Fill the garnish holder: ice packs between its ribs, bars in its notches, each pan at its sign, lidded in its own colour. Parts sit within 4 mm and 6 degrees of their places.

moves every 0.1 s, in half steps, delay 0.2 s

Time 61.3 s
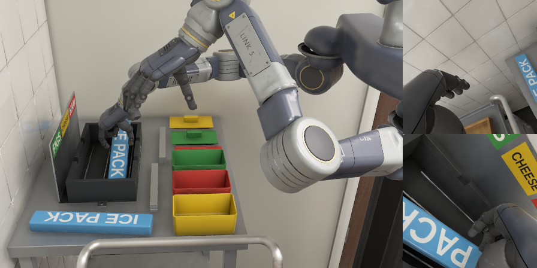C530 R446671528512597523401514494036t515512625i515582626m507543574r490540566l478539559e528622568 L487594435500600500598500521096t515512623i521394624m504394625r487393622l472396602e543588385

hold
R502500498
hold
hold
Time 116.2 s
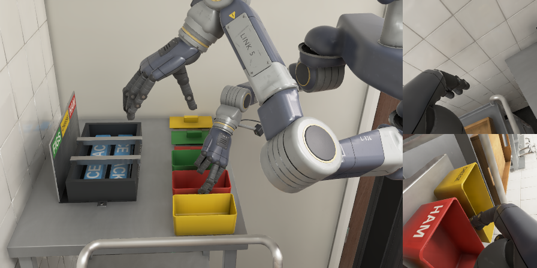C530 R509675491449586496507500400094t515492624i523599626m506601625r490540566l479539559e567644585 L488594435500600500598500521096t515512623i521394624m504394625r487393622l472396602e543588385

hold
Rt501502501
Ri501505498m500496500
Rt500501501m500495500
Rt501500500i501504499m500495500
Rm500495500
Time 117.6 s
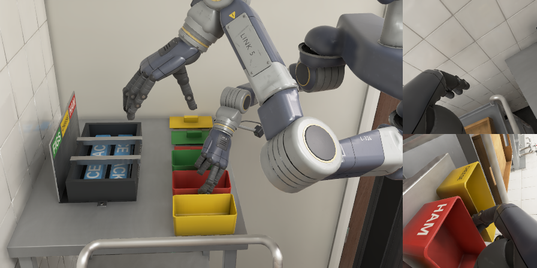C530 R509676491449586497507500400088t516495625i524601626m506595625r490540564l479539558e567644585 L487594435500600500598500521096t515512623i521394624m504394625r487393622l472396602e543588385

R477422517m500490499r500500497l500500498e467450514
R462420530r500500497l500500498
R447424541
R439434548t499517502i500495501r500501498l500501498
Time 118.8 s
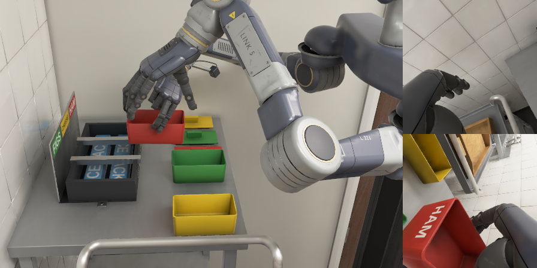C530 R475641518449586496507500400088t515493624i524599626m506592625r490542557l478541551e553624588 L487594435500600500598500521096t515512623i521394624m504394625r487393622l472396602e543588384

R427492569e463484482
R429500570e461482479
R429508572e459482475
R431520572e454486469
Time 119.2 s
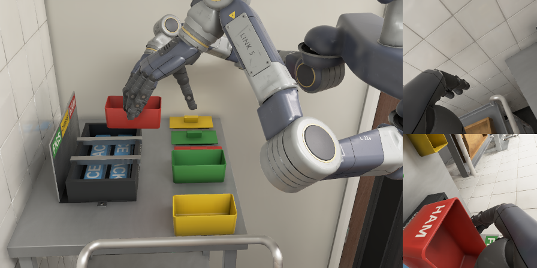C530 R458638533449586496507500400088t515494625i524599626m506593626r490542556l478542551e546621585 L487594435500600500598500521096t515512623i521394624m504394625r487393622l472396602e543588384

R437530568e454488465
R452546555e460496467
R467556538
R485550521
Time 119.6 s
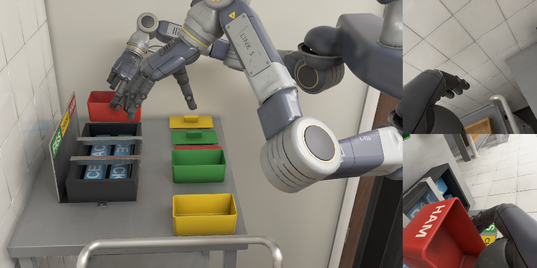C530 R442643549449586496507499400088t515494625i524599626m506593626r490542556l478542551e537617578 L487594435500600500598500521096t515512623i521394624m504394625r487393622l472396602e543588384

R498534506
R504516500
hold
hold
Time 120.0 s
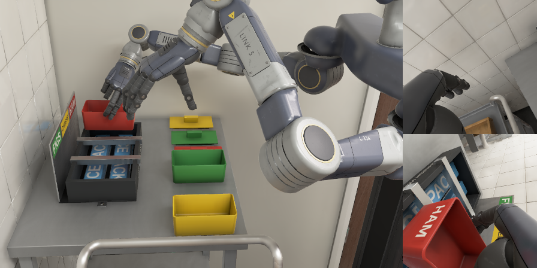C530 R437654554449586496507500400088t515494625i524599626m506593626r490542556l478542551e533620574 L487594435500600500598500521096t515512623i521394624m504394625r487393622l472396602e543588384

hold
R502500494500500498500
R505504492500500496500
R505508492500500496500
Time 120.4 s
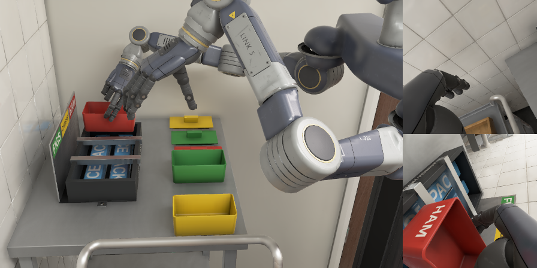C530 R437655554449586496507500400088t515494625i524599626m506593626r490542556l478542551e533620575 L487594435500600500598500521096t515512623i521394624m504394625r487393622l472396602e543588384

R504512496
R504518498
R502526498
R502528498
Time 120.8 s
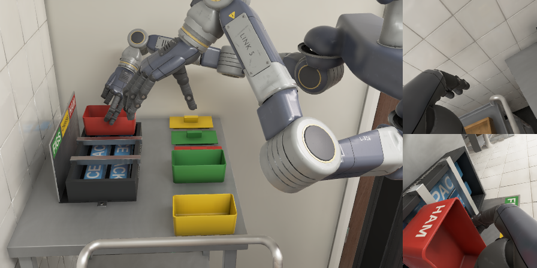C530 R438658554451587496507500400088t515494625i524599626m506593626r490542556l478542551e532621574 L487594435500600500598500521096t515512623i521394624m504394625r487393622l472396602e543588384

R504528496
R504522498t501517503i499496501r500501499
R504518498
R502512498
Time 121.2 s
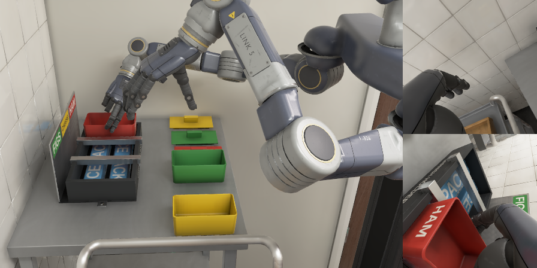C530 R438665553451587496507500400088t515494625i524599626m506593626r490542556l478542551e533624573 L487594435500600500598500521096t515512623i521394624m504394625r487393622l472396602e543588384

R502506498
hold
hold
hold
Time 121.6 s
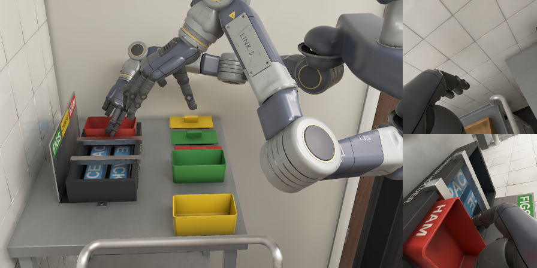C530 R437667553451587496507500400088t516494625i523600626m506593626r490543556l478542551e533626572 L487594435500600500598500521096t515512623i521394624m504394625r487393622l472396602e543588384

Rt500508502i500498501m500495500
Rt501500500i501500500m500499500
Rt500499500i500501500m500501500
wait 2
R504496498
R504484498
R504468496e498480504
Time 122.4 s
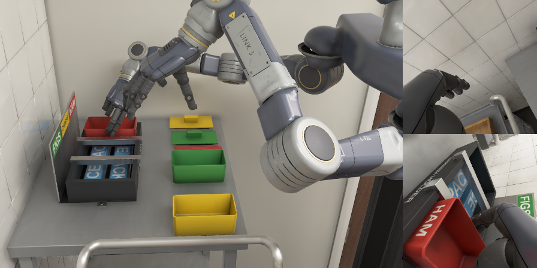C530 R437667554451587496507500400092t516491624i523601626m506595626r490543556l478542551e533626572 L487594435500600500598500521096t515512623i521394624m504394625r487393622l472396602e543588384

R515460491500500498500t500502500
R529460486m500507500r500499502l500499503
R552470473500500496500t499500500r500498506
R573482461500500494500i501501499r500499504l501498506
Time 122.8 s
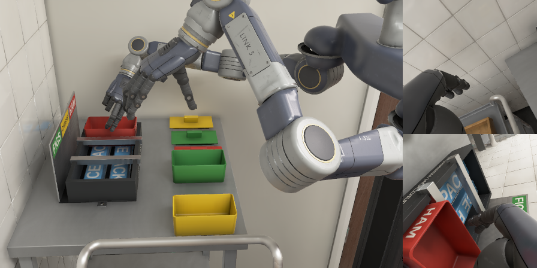C530 R439662553452587496507500400090t516493624i523600626m506595626r490543556l478542551e534623574 L487594435500600500598500520096t515512623i521394624m504394625r487393622l472396602e543588384

R585490455501500492500i501502499m501502499r500499503e556520536
R589494454501500492500t500499500r500498504l500500503e556518532
R591498452501498492500l500500502e552518525
R591500452501498492500r500499503e549516521
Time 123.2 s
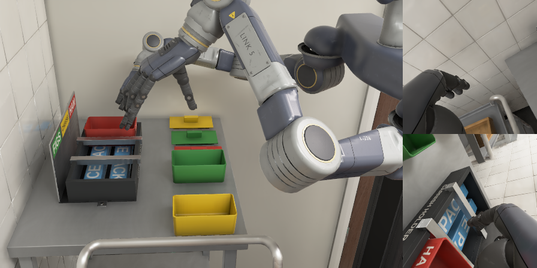C530 R453658546455589497507500400092t515492624i523598627m506602626r490541561l479539557e545627582 L487594435500600500598500520096t515512623i521394624m504394625r487393622l472396602e543588384

R589502452499500492500e547516517
R589502452499500492500r500501501l501500501e545516513
R591506452501500490500r500501501e541516511
R589508452501500490500r500501501e540514509
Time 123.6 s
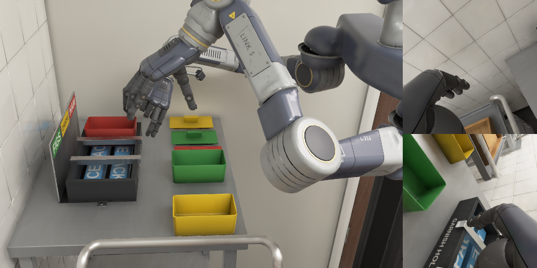C530 R473658536460592498507500400093t515492624i524597627m507602625r490539565l478539559e557631588 L487594435500600500598500521096t515512623i521394624m504394625r487393622l472396602e543588384

R589510454501498492500e540514507
R587514455501498492500e538516504
R577522459499500492500e534518500
R560526468498500494500
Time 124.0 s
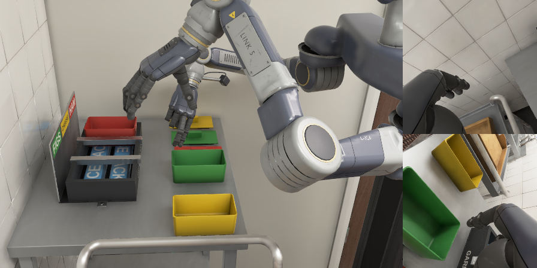C530 R493660525466594498507501400093t515492624i524597627m507602625r490540566l479539559e567634590 L487594435500600500598500521096t515512623i521394624m504394625r487393622l472396602e543588385

R535528480500500496500
R514528493
R504516498
R502504498
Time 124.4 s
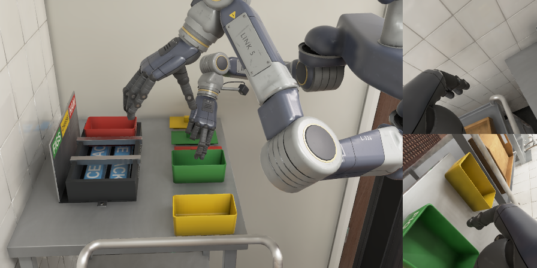C530 R506666519470595498507500400093t515492624i524597627m507602625r490540566l479539559e574638590 L488594435500600500598500520096t515512623i521394624m504394625r487393622l472396602e543588385

hold
hold
R502508500t500497499i500507498m500503500
R502518500
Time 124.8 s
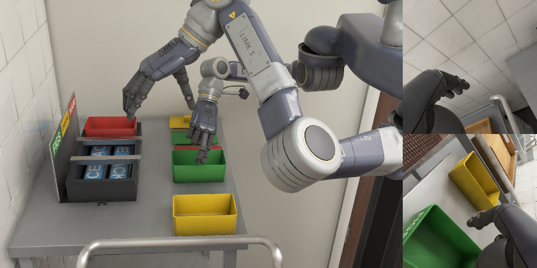C530 R506668519470595498507500400093t515492624i524597627m507602625r490540566l479539559e575640589 L487594435500600500598500521096t515512623i521394624m504394625r487393622l472396602e543588385

R502524500
R500528500
R500524500
R502516500
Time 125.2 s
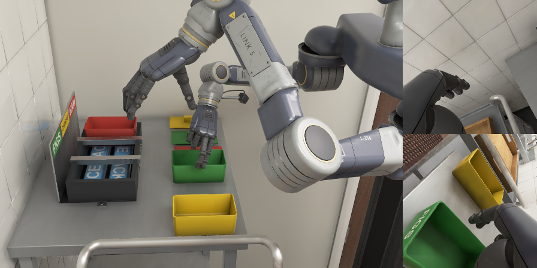C530 R506672519470595498507500400096t515489623i524604625m507605625r490540566l479539559e576642588 L487594435500600500598500520096t515512623i521394624m504394625r487393622l472396602e543588385

hold
R502500498
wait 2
Rt500508501i500496500m500495500
Rt500509501i500495500m500494500
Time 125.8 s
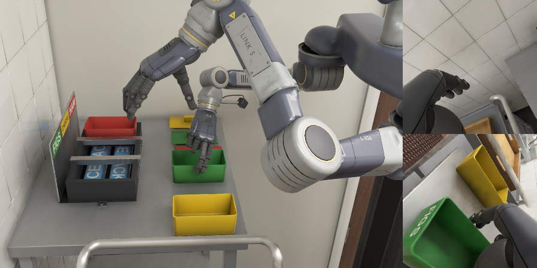C530 R506676519470595498507500400096t515489623i524604625m507605625r490540566l479539559e577644588 L487594435500600500598500521096t515512623i521394624m504394625r487393622l472396602e543588385

Rt500508501i500498500m500494500
Rt500501501i500504499m500494501
Rt500501501m500494501
Rm500495500
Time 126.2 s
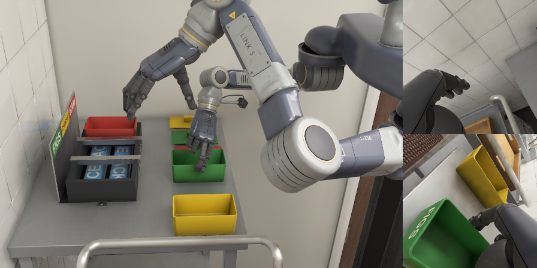C530 R506676519470595498507500400091t515494624i523599626m507599625r490540566l479539559e577644588 L487594435500600500598500521096t515512623i521394624m504394625r487393622l472396602e543588385

Rm500500499
Rt500509502i500497501m500498500r500500499l500500499
Rt500516502i500494502m500494500r500500497l500500497
Rt501518502i500492502m500491500
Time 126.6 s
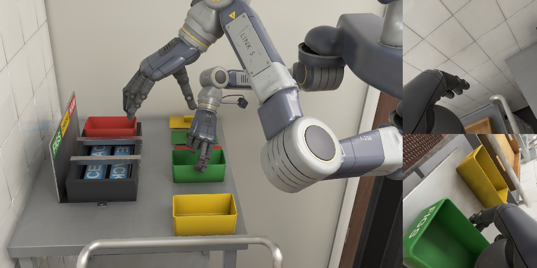C530 R506676519470595498507500400091t515494624i523603625m507596625r490540566l479539559e577644588 L487594435500600500598500521096t515512623i521394624m504394625r487393622l472396602e543588385

R504496498m500489500r500500497l501500497
R502484498r500500497l501501498
R498466498t499515501l501501498e481478509
R485442491m499488499r500500497l500500498e457464511
